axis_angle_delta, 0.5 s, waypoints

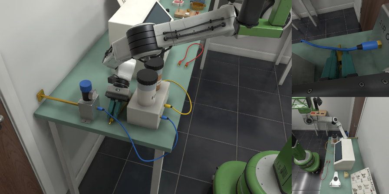R 804 47 880, 13 79 -60, 99 -16 0, 13. Base. Camera 622 758 1644, 5 -74 -67, -99 -11 4

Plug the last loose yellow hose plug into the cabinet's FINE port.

position: -0.6 -4.8 4.3; rotation: -1.00 -0.06 -0.02 1.2; gripper: 0.0
base: 0.0 0.0 0.0
